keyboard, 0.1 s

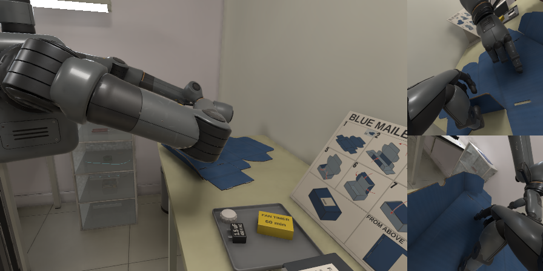R 17 392 923, 7 100 6, -49 -2 87, 70, tips 17 -13 121, 29 104 124, 6 44 75, -13 40 67. L 45 362 1081, 10 100 -2, -78 9 62, 16, tips 17 -22 108, 26 -66 110, 6 -44 75, -13 -40 67. Base. Camera 407, 1 32 95, 100 -4 0

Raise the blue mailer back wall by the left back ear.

R> x15 L> a2 w4 i1 x5 index 0 1 0
